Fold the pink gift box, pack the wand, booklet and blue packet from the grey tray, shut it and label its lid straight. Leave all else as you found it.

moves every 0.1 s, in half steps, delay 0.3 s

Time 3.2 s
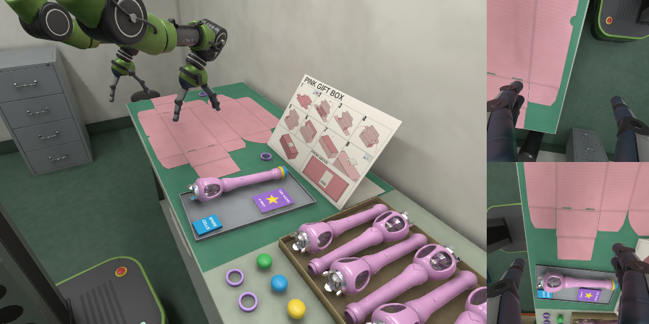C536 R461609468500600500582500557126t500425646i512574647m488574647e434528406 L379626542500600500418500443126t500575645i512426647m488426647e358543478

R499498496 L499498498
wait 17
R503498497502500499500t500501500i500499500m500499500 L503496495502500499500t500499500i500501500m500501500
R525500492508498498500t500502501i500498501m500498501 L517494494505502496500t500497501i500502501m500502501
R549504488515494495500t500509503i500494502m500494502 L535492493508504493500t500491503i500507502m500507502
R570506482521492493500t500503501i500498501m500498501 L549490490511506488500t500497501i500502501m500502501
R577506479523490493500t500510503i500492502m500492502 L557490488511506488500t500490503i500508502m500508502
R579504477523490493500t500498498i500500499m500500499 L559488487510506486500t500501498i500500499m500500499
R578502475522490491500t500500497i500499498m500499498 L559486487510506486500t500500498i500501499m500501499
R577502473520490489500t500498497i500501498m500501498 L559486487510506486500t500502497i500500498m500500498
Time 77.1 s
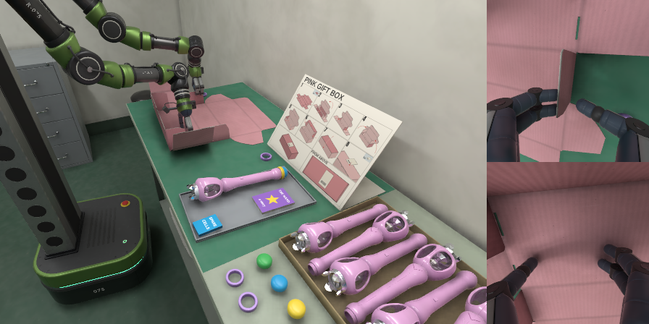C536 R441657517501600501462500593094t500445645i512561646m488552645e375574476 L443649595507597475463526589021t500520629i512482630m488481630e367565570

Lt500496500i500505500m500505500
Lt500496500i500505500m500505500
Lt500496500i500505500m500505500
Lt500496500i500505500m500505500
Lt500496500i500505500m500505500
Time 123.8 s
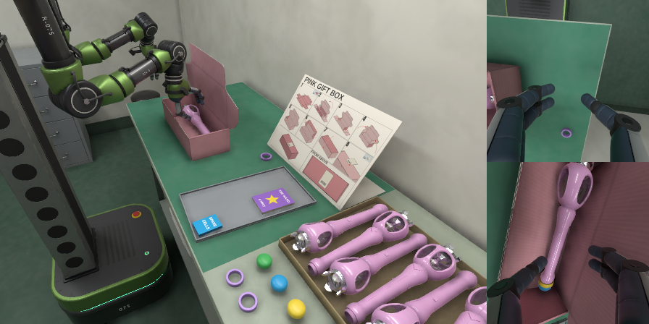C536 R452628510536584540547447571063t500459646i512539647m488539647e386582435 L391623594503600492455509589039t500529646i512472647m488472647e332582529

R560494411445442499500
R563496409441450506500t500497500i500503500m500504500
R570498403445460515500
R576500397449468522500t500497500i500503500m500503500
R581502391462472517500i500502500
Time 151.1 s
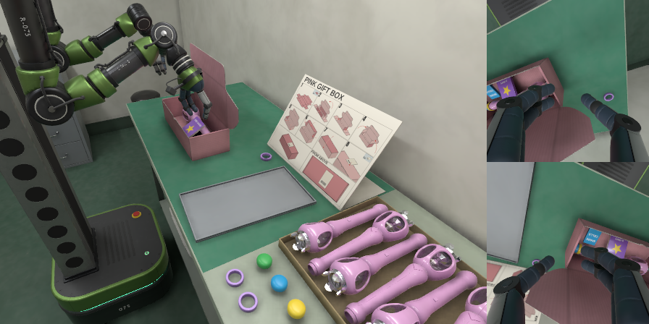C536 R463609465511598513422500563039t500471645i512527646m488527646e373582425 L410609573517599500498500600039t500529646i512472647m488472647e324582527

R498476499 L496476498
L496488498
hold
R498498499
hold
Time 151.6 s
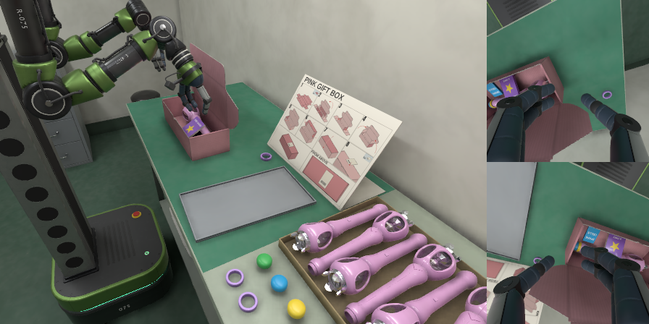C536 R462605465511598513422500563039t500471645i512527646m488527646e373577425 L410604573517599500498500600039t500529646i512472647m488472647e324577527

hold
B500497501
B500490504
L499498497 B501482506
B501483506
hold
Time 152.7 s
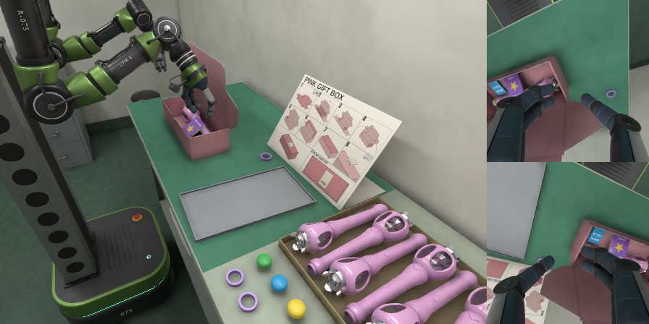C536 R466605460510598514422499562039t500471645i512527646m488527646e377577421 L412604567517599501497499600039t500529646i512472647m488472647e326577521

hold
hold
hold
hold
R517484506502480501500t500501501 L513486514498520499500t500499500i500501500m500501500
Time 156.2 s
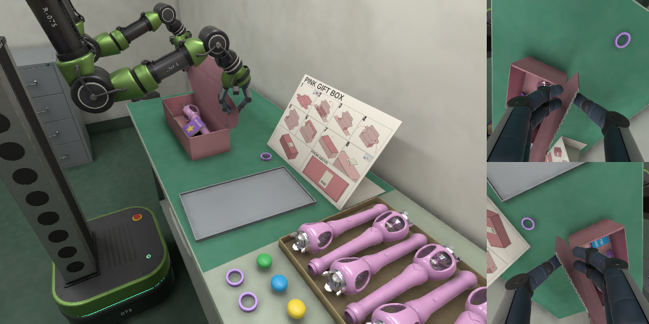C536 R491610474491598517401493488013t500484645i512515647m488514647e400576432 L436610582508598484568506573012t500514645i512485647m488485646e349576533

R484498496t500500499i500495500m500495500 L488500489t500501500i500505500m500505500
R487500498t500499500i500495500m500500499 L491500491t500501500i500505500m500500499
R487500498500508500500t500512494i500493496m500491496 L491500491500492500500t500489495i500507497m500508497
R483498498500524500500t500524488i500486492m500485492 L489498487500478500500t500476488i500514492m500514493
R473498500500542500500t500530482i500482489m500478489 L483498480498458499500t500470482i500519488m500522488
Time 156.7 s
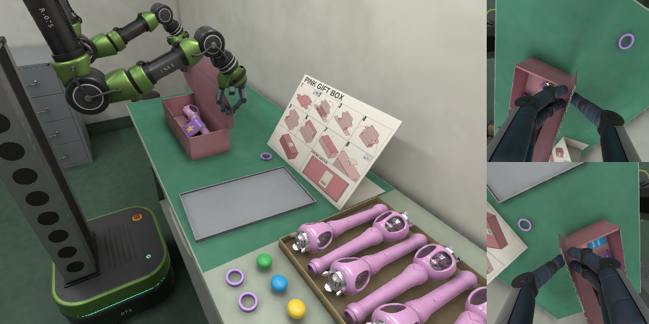C536 R488610473491598517401493488002t500489646i512508647m488509647e397577431 L433610580508598484568506573002t500510646i512492647m488491647e346577532

R466498500500558500500t500527484m500478489 L481498472498442499500t500473483m500522488
R459498506500570500500t500525484i500481489 L478498464498430499500i500520489m500522488
R455498508500580500500 L481498459500422500500
R454498515500584500500m500480489 L485498454500416500500t500475484m500521489
R456498520500588500500 L492498453500412500500
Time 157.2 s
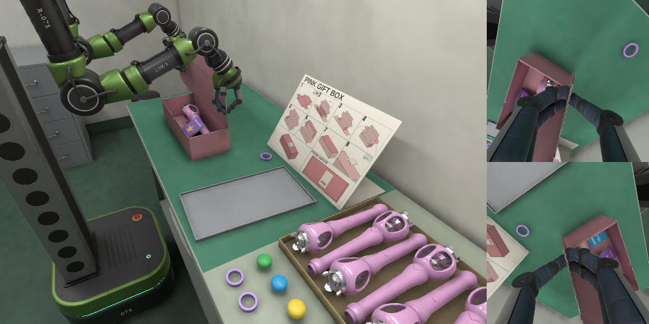C536 R484610473494598518400493506000t500493644i512504645m488507646e393577430 L431610578511598485554507584000t500507644i512495645m488493645e343577529

R459498526500588500500 L498498452500412500500
R464498531500588500500 L502498452500412500500
R467498533500584500500 L508498454500416500500
R474496534500576500500 L510498458500422500500
R480496526500560500500 L509498469500440500500
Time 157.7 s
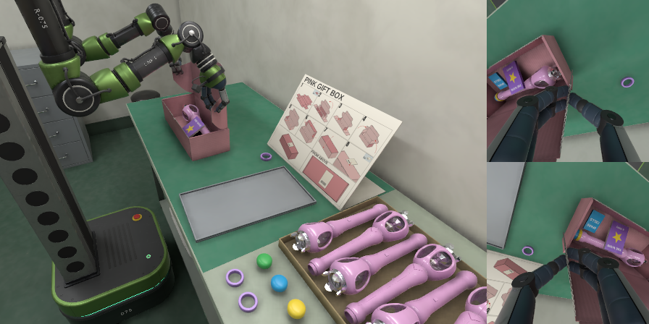C536 R475610476504598519420492559000t500493644i512505645m488506645e390577429 L428610569518598493501507600000t500507644i512495645m488494645e341577527

L506498480500464500500
Li500521488m500519490
R496498503499506502500 L500498496
hold
hold
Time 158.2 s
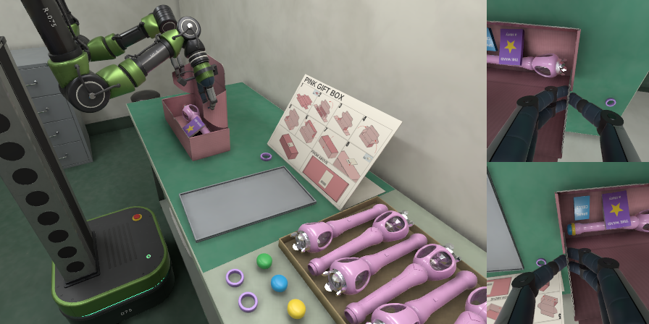C536 R471610481513598514456493590000t500493644i512505645m488506645e394577434 L430610562519598502454507589000t500507644i512495645m488494645e346577527

Rt500525485i500479488m500482490
R498498499501500498500 L497500496
R492502498503500495500 L493502492503498495500
R485508494504502488500 L484506487507494490500
R474516489507504481500 L475516483511494483500
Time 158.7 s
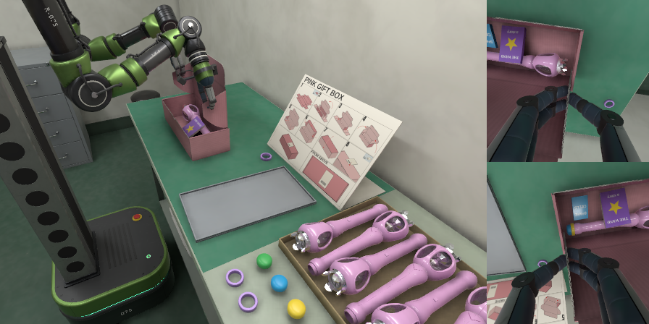C536 R471610482512598514459493591000t500493644i512505645m488506645e395577435 L430610562519598502452507588000t500507644i512495645m488494645e347577528

R465524484511504474500 L465524480515496476500
R460532482514502469500 L462532478517498471500
R459538479516502465500 L459538479519498467500t500475485i500522487
R461544480517500464500 L461544480519500467500
R465546480517498466500 L464546483517502466500
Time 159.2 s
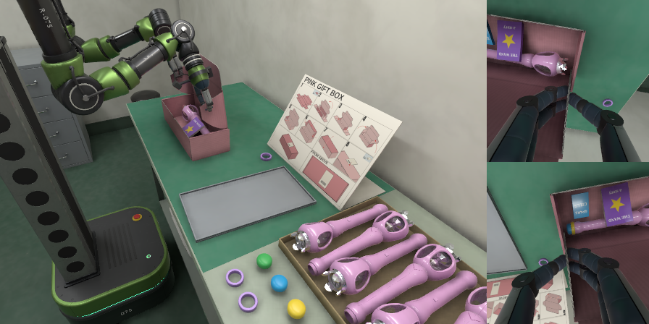C536 R468612481521596517460493591000t500493644i512505645m488506645e389577429 L428612560526596508450507586000t500507644i512495646m488494645e339577526

R469546482516496468500 L467548485516504468500
R475544483515496472500 L472546488515504472500
R480540485513496475500i500478486m500482491 L479540493513504475500
R486534488510496480500 L484534496509504482500
L489524499505504489500
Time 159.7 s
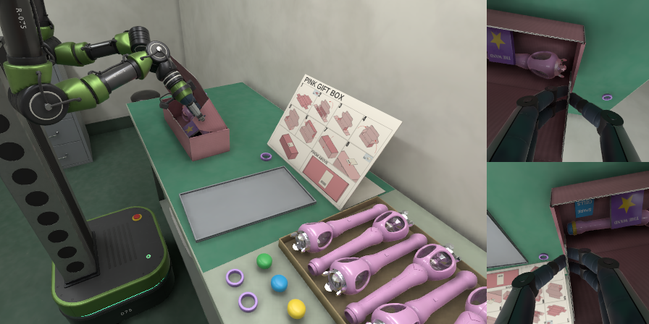C536 R462620477543586527458493590000t500493644i512505645m488505645e374576413 L421620557547586519452507587000t500507644i512495646m488494645e317576524

hold
hold
hold
hold
Rt500519490i500483490m500487494
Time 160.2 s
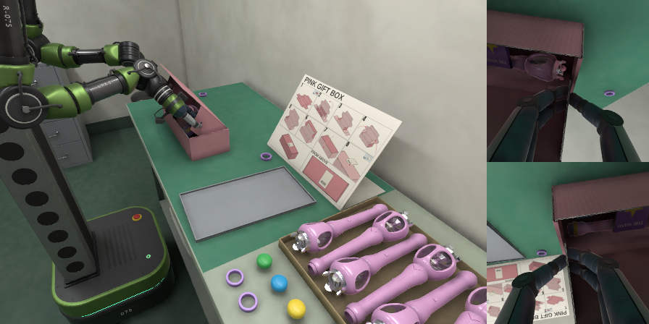C536 R459625475553577534455492589000t500493644i512505645m488506645e369573405 L418625556559577523455507589000t500507644i512495646m488494645e308573524

Rt500507497i500494497m500495498 Li500523486
Rt500499500i500501500m500501500
R500502500t500498500i500502500m500502500
Rt500497500i500503500m500503500
Rt500496500i500504500m500504500 L500502500
Rt500492501i500508501m500507501
Rt500491501i500508501m500507501
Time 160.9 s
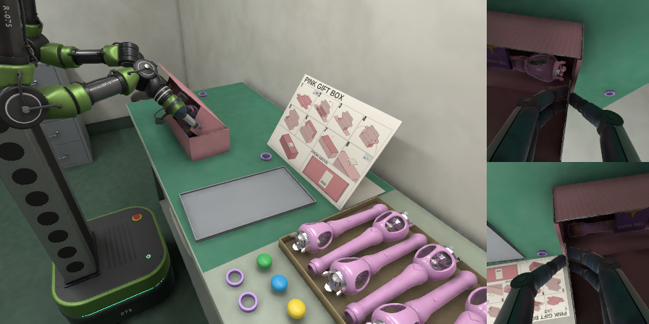C536 R459626475553578534455492589000t500491644i512507646m488508645e369573405 L418626556559577523455507589000t500507644i512495646m488494645e307573524

Rt500495500
Rt500498500m500503501
hold
Ri500501500
Rm500501500
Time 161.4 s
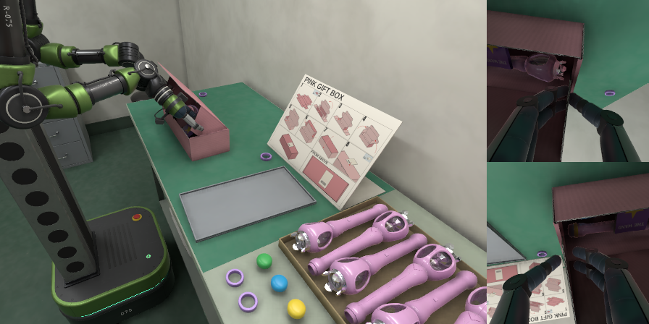C536 R459626475553578533455492589017t500481645i512516647m488516646e369573405 L418625556559577523455507589000t500507644i512495646m488494645e307573524

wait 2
R459496479t500498500i500503500m500502500 Lt500476486i500524485m500518491
R419492461500502500500t500496500i500505500m500505500
R388484451502508505500t500495500i500505500m500505500
R390472461507520513500i500504500m500504500
R413460489513534523500t500497500i500503500m500503500
R443452520520546531500m500503500
R463446542526554533500i500502500m500502500
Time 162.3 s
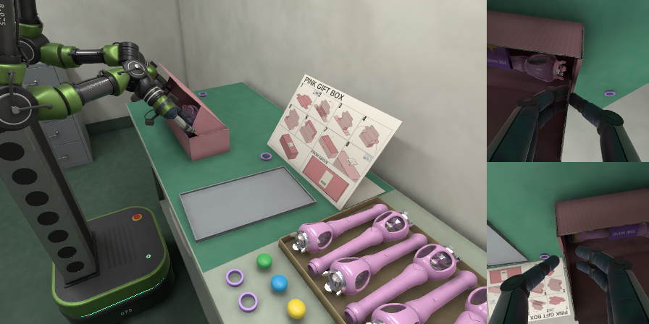C536 R450625471553578533456492590026t500478645i512521647m488521647e366570396 L418625556559577523455507589000t500507644i512495646m488494645e307573524

R475444552533556533500t500498500i500502500m500502500
R477442553544550527500
R480442553560544519500t500498500i500502500m500502500
R478442552567544514500m500501500
R478442552568546512500t500499500i500502500m500502500
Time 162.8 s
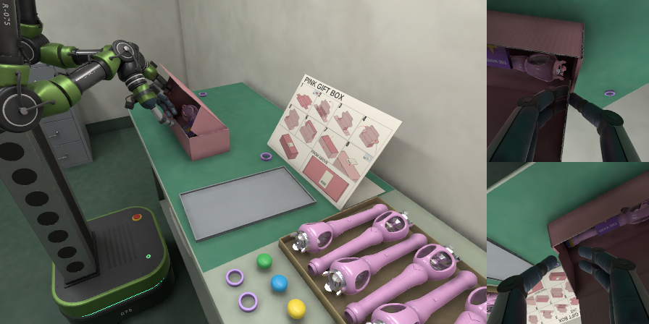C536 R437616473548583529487474596032t500475645i512524647m488524647e372571396 L418625556559577523455507589000t500507644i512495646m488494645e307573524

R476438555564550515500t500499500m500501500
R477438558559552517500t500498500i500502500m500502500
R475436561552554518500
R475436561542556515500t500498500i500502500m500502500
R473434565533556510500 Li500525484
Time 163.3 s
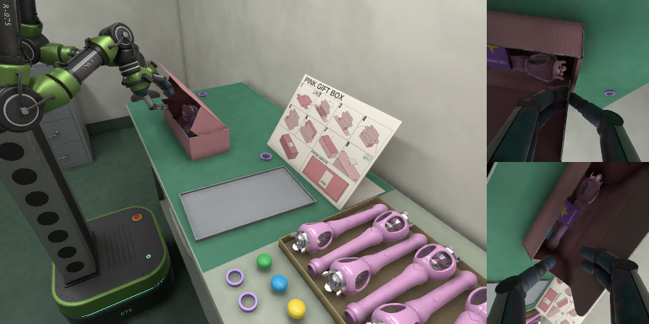C536 R433604484552572547521437575037t500473645i512527647m488527647e371571396 L418625556559577523455507589000t500507644i512495646m488494645e307573524

R478442565525556504500
R497476566521546498500
R518520561517534493500
R525558542510520494500
R519574523
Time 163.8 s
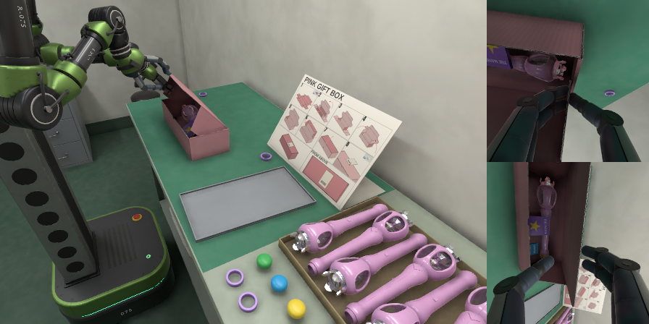C536 R428591497565563544549422540041t500470645i512529647m488529647e379574403 L418625556559577523455507589000t500507644i512495646m488494645e307573524

R510560507
hold
hold
hold
hold
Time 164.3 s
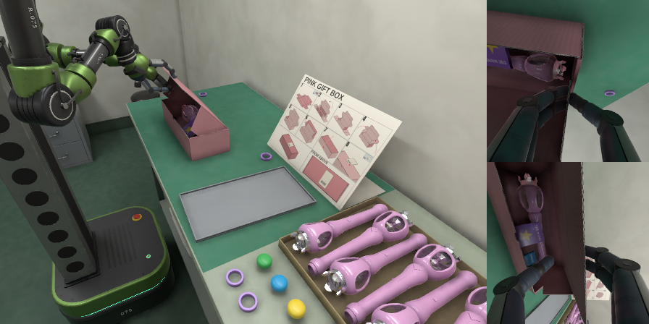C536 R432599505573558537551418526042t500470645i512529647m488529647e382576408 L418625556559577523455507589000t500507644i512495646m488494645e307573524

Ri500499499
Lt500487494i500514492m500509496
Lt500499500i500501500m500501500
Lt500502500i500499500m500499500
Lt500503500i500497500m500498500
R500500500 Lt500503500i500496500m500497500
Lt500507500i500491500m500492500
Lt500508500m500492501
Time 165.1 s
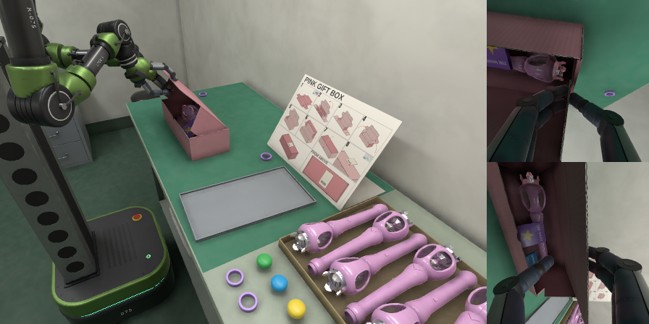C536 R432601505573558537551418526042t500470645i512529646m488529647e381575408 L418626556559578523455507589000t500509645i512493646m488493645e307573524

Ri500500501 Lt500508500i500494500
Lt500503500m500496501
Lt500500501
Ri500499500 Li500499501
hold
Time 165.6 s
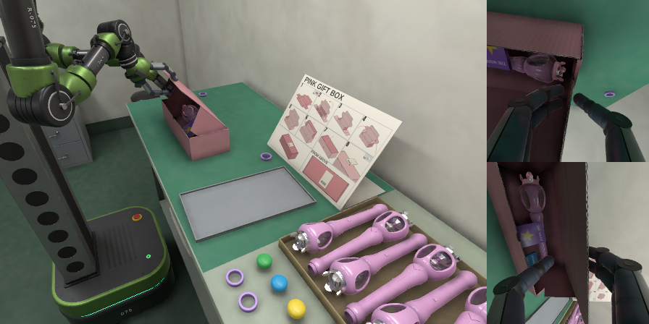C536 R432601505573558537551418526042t500470645i512529646m488529647e381575408 L418626556558578523455507589016t500518645i512485646m488485646e308573524

Li500499500
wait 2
L473498486t500501500i500499500m500499501
L448496473501498498500t500503499i500497500m500497500
L427494462t500503500m500497500
L422494460t500504500i500496500m500496500
L419494461t500503500i500497500m500496500
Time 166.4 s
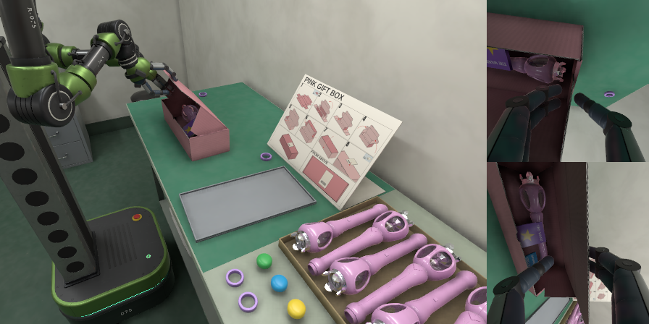C536 R432601505573558537551418526042t500470645i512530647m488529647e381575408 L417626555558578523455507589019t500518646i512483646m488483647e307573524

L420496468
L426494509
L432492557499500502500t500502500i500498500m500498500
Ri500499499 L448490592497500505500m500499500
L461490602493498510500
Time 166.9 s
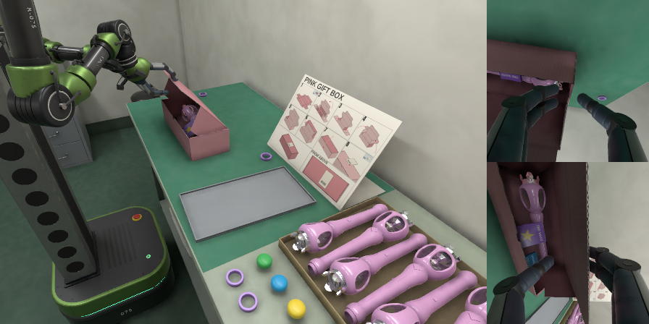C536 R432601505573558537551418526042t500470645i512530647m488530647e381575408 L401625548558577524454507589028t500523645i512478646m488478646e294567531

L481488603487496516500t500503500i500497500m500498500
L498486605481494524500
L511486609475492530500t500504500i500496500m500496500
L519486611472494533500
Ri500499500 L518488592475494527500
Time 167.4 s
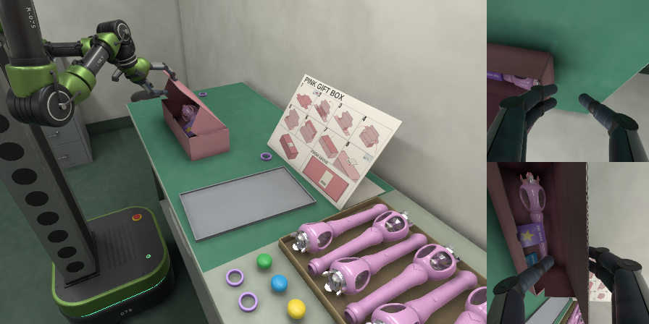C536 R431601505573558537551418526042t500470645i512529646m488530647e381575408 L392623565553582520453509588033t500526645i512476647m488476646e289564511

L511490557484498519500
L503494524
hold
hold
hold
